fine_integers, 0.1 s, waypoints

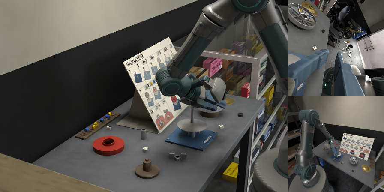R 359 -16 139, -27 -83 -49, -84 -5 54, 22. Base. Camera -420 1112 719, 67 -64 -38, -70 -72 -1
35869,-1624,13872,17270,-12049,3516,2176,0,0,0

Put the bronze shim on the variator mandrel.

36818,-2983,14268,16204,-14970,3700,2176,-5,17,-1
